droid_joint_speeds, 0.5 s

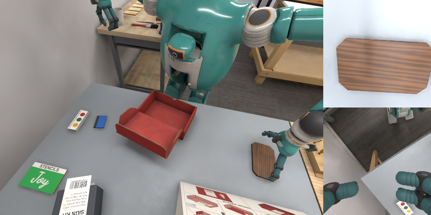R joints 78 118 -45 137 123 -91 -35, 247 -342 301, 1 1 -100, 17 98 1, 45, tips 0 -31 130, 12 30 131, -12 31 130. L joints 65 113 -97 120 -90 47 37, 250 504 36, -1 0 -100, 96 29 -1, 126, tips 0 94 133, 12 -93 134, -12 -93 134. Torso joints 479. Base. Camera 693 279 607, -52 -36 -78, -59 81 2

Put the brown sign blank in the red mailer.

[0.00, 0.00, 0.00, 0.00, 0.00, 0.00, 0.00, 0.64, 0.000, 0.000, 0.000, 0.000, 0.000, 0.000, 0.000, 0.000, 0.000, -0.03, -0.04, -0.02, -0.03, -0.04, -0.06, 0.02, 0.00, 0.000, 0.000, 0.000, 0.000, 0.000, 0.000, 0.000, 0.000, 0.000, 0.000, 0.000, 0.000, 0.000]
